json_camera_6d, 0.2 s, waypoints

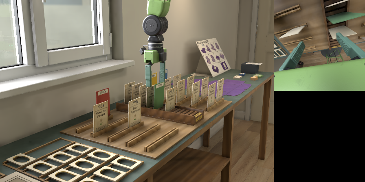R 83 -43 1384, 2 97 24, 56 -21 80, 104. Camera 489, -2 -97 -24
{"arm": {"position": [0.083, -0.043, 1.384], "rotation": [-0.829, -0.120, 0.546, 0.559, -0.211, 0.802], "gripper": 0.104}}

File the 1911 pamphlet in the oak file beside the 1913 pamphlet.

{"arm": {"position": [0.043, -0.025, 1.352], "rotation": [-0.829, -0.121, 0.546, 0.559, -0.208, 0.803], "gripper": 0.104}}
